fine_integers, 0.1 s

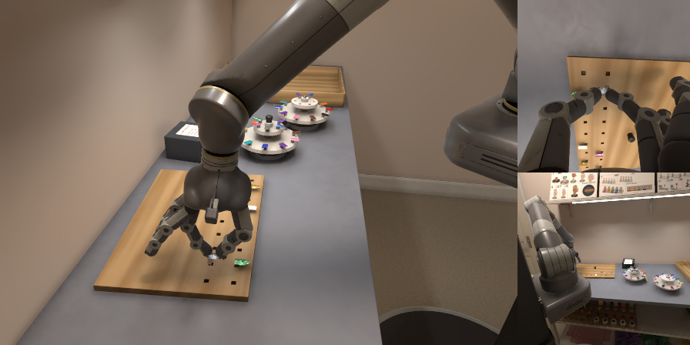R 366 542 85, 6 6 -100, 72 68 9, 5, tips 0 -16 176, 30 107 169, 0 13 178, -30 106 170. Base. Camera -113 880 580, 63 -59 -50, -67 -74 2
36639,54213,8495,12295,28496,1249,545,0,-1590,17600,3034,10732,16918,0,1285,17812,-3034,10617,17023,0,0,0

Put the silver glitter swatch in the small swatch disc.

39080,49616,10573,12310,28541,1107,0,0,-1132,17419,3034,10232,17218,0,447,17489,-3034,10017,17323,-1,1,1
